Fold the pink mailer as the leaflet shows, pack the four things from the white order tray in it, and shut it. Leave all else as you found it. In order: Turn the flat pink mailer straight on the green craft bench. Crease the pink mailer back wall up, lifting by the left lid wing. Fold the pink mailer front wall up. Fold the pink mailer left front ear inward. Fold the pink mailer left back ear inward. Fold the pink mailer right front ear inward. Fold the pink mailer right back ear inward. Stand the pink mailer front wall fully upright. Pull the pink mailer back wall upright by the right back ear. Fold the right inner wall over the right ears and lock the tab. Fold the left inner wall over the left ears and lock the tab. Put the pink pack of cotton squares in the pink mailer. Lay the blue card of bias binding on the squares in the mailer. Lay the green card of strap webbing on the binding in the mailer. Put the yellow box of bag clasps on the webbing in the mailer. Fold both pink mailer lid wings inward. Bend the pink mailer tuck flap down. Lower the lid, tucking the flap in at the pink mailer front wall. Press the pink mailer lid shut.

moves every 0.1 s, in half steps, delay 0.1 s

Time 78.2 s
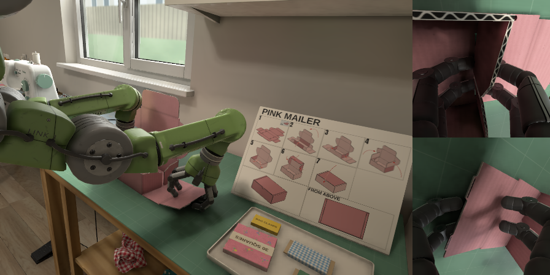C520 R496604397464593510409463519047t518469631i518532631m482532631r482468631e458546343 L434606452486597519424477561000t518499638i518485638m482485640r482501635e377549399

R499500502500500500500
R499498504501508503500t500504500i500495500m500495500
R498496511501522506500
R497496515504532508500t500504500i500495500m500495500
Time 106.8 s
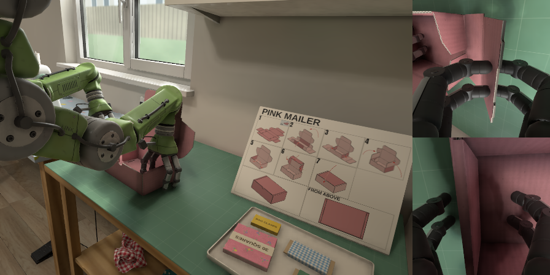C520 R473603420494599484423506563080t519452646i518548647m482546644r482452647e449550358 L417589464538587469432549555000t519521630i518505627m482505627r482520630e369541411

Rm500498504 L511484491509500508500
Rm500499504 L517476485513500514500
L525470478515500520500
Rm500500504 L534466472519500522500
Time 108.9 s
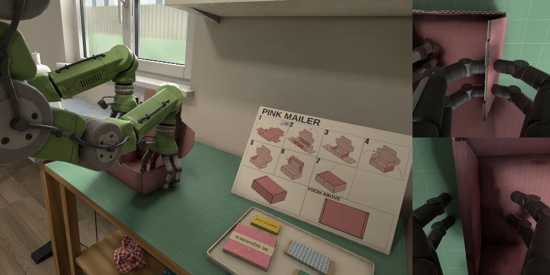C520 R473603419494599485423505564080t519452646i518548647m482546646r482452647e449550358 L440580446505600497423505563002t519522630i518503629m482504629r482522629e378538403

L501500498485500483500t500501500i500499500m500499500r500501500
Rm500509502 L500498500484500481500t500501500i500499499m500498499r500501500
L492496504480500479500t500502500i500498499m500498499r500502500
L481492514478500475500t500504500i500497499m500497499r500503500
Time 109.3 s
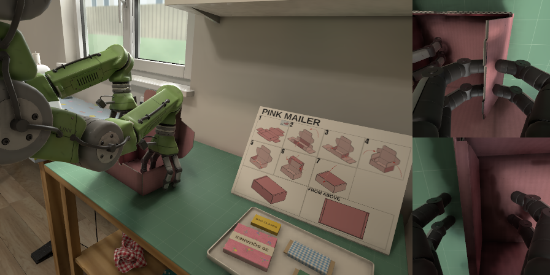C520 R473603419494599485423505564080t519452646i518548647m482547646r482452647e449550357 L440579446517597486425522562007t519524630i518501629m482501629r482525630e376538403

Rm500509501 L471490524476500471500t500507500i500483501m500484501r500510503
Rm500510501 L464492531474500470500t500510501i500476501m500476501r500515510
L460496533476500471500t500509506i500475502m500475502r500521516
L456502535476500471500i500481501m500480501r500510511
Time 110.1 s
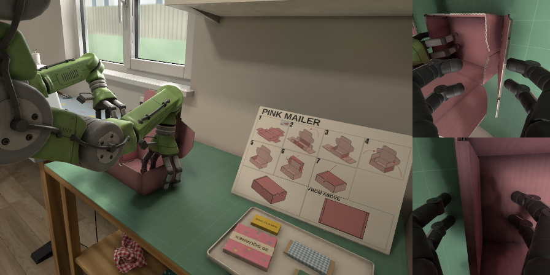C520 R473603419494599485423505564080t519452646i518548647m482547646r482452647e449550357 L420576462549577460441564549052t518537637i518469631m482468631r482539641e368535414

L433534556496500495500r500496494
L442552550497500498500t500498498r500496495
Rm500511502 L461572532498500499500t500497496r500497495e491520530
L488588511t500497497r500497496
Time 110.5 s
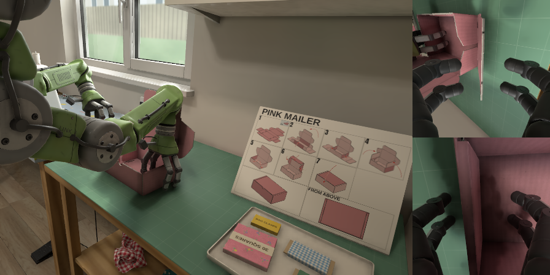C520 R473603419494599485423505564080t519452646i518548647m482547647r482452647e449550357 L408586472552574457443568547050t519534634i518468631m482468631r482534634e365536423

Rm500512501 L522570481t500498498
L558536450
Rm500513501 L578506437t500499499
Rm500514501 L578492437t500499499
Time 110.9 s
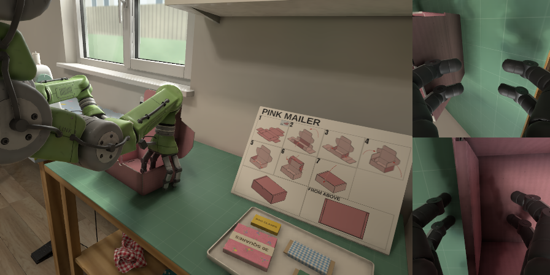C520 R473603419494599485423505564080t519452646i518548647m482546647r482452647e449550357 L415595466552574457443567547048t519533632i518468631m482468630r482532631e367542416

L570488444
L561488450
L550490459502500504500
Rm500513501 L542494463508500510500m500499501
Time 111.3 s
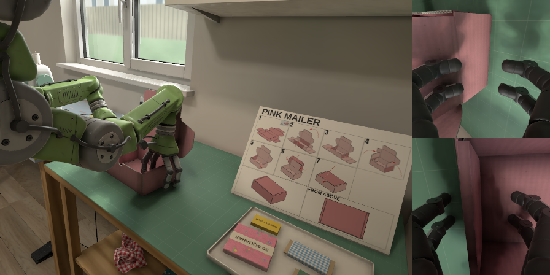C520 R473603419494599485423505564080t519452646i518548647m482547647r482452647e449550358 L429593455551575458442566548047t519532631i518469631m482469630r482532631e369543409

L540502467513500516500
L538510470519500522500i500496502m500495503
Rm500515500 L529520476519500522500i500496502
L517528485517500521500m500496502
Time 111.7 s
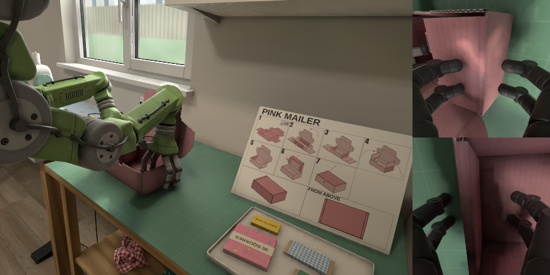C520 R473603419494599485423505564080t519452646i518548647m482548646r482452647e449550358 L437594448539586468433551555048t519532631i518468631m482468631r482532631e370544404

L506534495513500516500i500498501
L500534500509500511500m500499500
L499528502m500501499
Lm500502499
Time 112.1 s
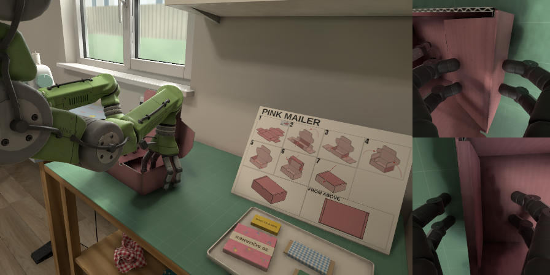C520 R473603419494599485423505564080t519452646i518548647m482548646r482452647e449550357 L437600448532591474430541558050t519532631i518466631m482466632r482532631e371546403

Li500501500
Li500502500m500503500
Lm500502500
R492528490492498494500 L499506502505500506500t500496500r500495500
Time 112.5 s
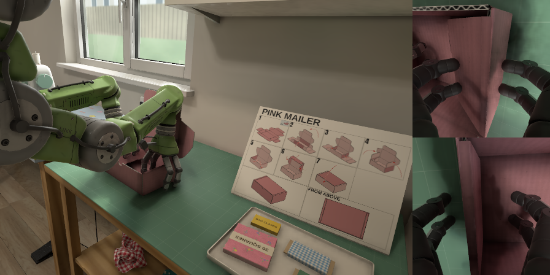C520 R473603419494599485423505564080t519452646i518548647m482548646r482452647e449550357 L438601448532591474430541558050t519532631i518466631m482466631r482532631e371546403

R492528490498498492500 L500514500513500516500t500501501
R492530490501498491500 L500518500517500521500r500495500
R492530490502498489500 L499520502519500522500t500496498i500510497m500510497r500492497
R492530490502500489500 L498520503519500522500
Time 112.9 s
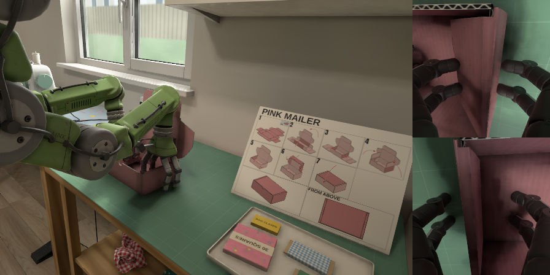C520 R473604419500600494423504564080t519452646i518548647m482548646r482452647e447554352 L437604448517598487425522562042t519529630i518471630m482471630r482526629e373546402

R491530492502500489500m500513501 L498518503519500522500m500508498r500494498
R493530493500498493500 L495516504517500521500t500498499i500505499m500505499r500495499
L495514504515500520500t500498500i500504500m500504500r500495500
L497512505511500515500t500496499i500506499m500506499r500493499
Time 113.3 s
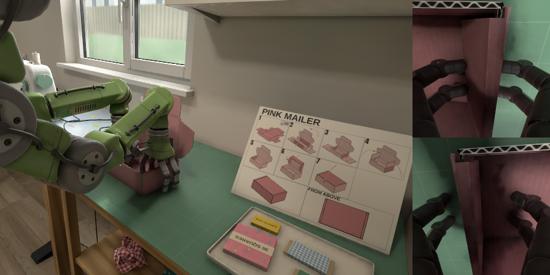C520 R473604419503600500424502565079t519452646i518548646m482548647r482452647e445556348 L435607449504600497423505563033t519526629i518476628m482477628r482522628e375547401

L497506505506500509500t500495499i500507499m500507499r500493499
L495504507t500494499i500507498m500507498r500492498
L493504507i500508498m500508498r500491498
L493504507t500497499
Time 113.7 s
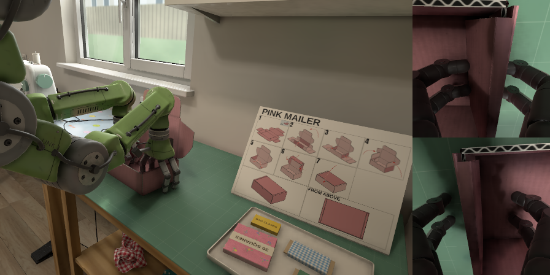C520 R473604418502600500424502564080t519452646i518548646m482549647r482452647e445556348 L435607450500600500423500563025t519519628i518479629m482479629r482518628e375547401

Ri500500501 L493504507i500509497m500509497r500491497
Lt500498499i500511496m500511496r500491496
Lt500497499i500512495r500491496
L494508505i500512495m500512495r500490496
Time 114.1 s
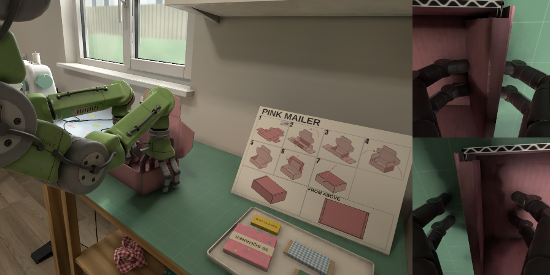C520 R473604418502600500424502564080t519452646i518549646m482549647r482452647e445556348 L435607450500600500423500563021t519518628i518481628m482481628r482517628e375547401

Rm500512500 L495514507t500497499i500512495m500512495r500490495
L497518505r500490495
Ri500499501 L497522505t500498499r500490496
Rm500512500 Lt500498499r500489496
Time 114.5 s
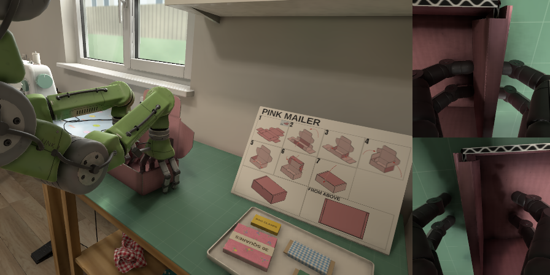C520 R473604418503600500424502565080t519452646i518548646m482549647r482452647e445556348 L434608450501600501422500563015t519516627i518485626m482485626r482515626e375547401

Ri500499502 L498518503t500497499i500508498m500508498
Lm500508498r500489496
Rm500512500 Li500508498m500508498r500488496
Lt500498499m500508497r500488495
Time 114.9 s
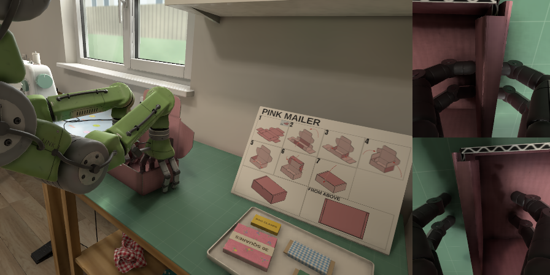C520 R473604419502600500424502565079t519452646i518547647m482549647r482452647e445556348 L434609451500600501422500563010t519514626i518488625m482488625r482514626e375548401

Lt500498499r500488495
Ri500501501m500511499 L500510500m500506498
hold
hold
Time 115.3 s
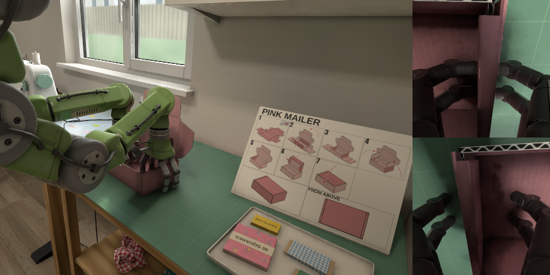C520 R473604419502600499424502565079t519452646i518547646m482550647r482452647e445556349 L434609451500600501422500563007t519513625i518489625m482489625r482513625e375548401

L500502500
Ri500502502m500507500 L500492500
Rm500506500 L500486500496502495500t500491498i500512496m500512496r500482493
L498484503492502487500m500513495
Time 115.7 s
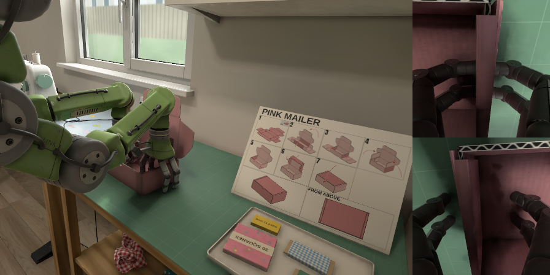C520 R473604419501600499423502564078t519452646i518547646m482552646r482452647e445556349 L434608451501600499423501563005t519511626i518490627m482490627r482511627e375548401

Ri500503502m500505501 L497488505498500496500t500492498i500514494m500514494r500481490
Rm500504501 L498496503511500512500i500515491m500515491r500481488
Rm500503501 L498496503507502507500i500516490m500516489r500482487
Ri500503502m500502501 L498492503491502489500t500493495
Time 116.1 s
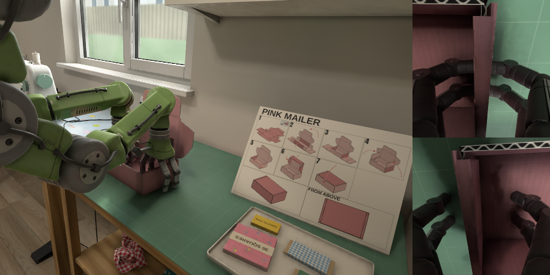C520 R473604419501600499423501564079t519452646i518548646m482553647r482452647e445556349 L433608451500600500423500563004t519510628i518489629m482489629r482510630e375547401

Rm500501501 L501492503491500489500
Rm500500501 L503496499503500502500i500516489r500482486
Rm500499500 L504502498509502508500
L505506496
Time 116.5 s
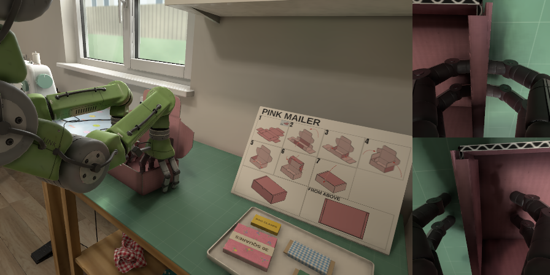C520 R472604419501600499423502564078t519452646i518546647m482551647r482452647e445556349 L433608451500600501423499563005t519510628i518489629m482490629r482510629e375547401

Ri500505501m500499500 L504512498t500493496
Rm500498500 L504518498i500515490r500481486
Ri500506501 L504518498
Rm500497501 Lt500492496r500482489
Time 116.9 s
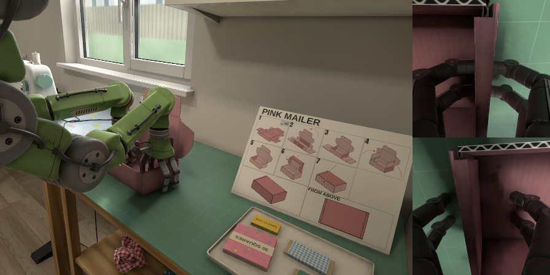C520 R472604419502600499424502564078t519452646i518546646m482551646r482452647e445556349 L433608451500600501423499563005t519511627i518490628m482490628r482511629e375547401

Rm500496501
Ri500507502
Rm500495501 Lt500493496i500514492m500513491r500483490
Ri500508502 L504512498t500497499i500507497m500507497r500492497
Rm500494501 L504504498t500501500i500501500m500500501r500499500
Rm500493501 L504498498i500499500m500499500r500501500
Ri500509501 L503494499t500502500i500498500m500498500r500501500
